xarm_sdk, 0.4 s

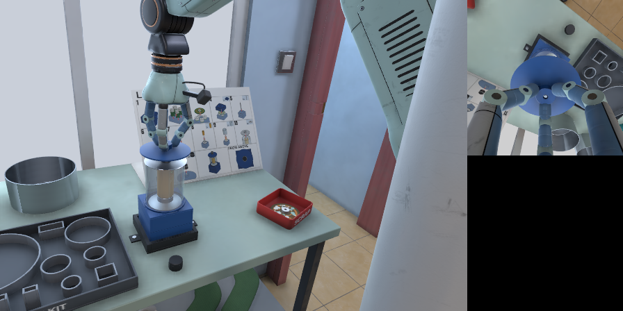R 501 173 239, 0 0 -100, -7 100 0, 22, tips 0 -19 146, 17 9 146, -17 9 147. Camera -107 358 503, 79 -46 -41, -46 -88 10
arm.set_servo_cartesian([500.8, 173.3, 239.1, -179.9, -0.1, -176.1])
arm.set_gripper_position(131)
arm.move_thumb(0.0, -18.5, 146.3)
arm.move_index(16.6, 9.4, 146.2)
arm.move_middle(-16.6, 9.4, 146.7)

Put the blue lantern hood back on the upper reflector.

arm.set_servo_cartesian([500.8, 173.3, 229.3, -179.9, -0.1, -176.1])
arm.set_gripper_position(38)
arm.move_thumb(0.0, -10.7, 143.1)
arm.move_index(7.4, 4.5, 142.1)
arm.move_middle(-6.0, 2.9, 141.6)
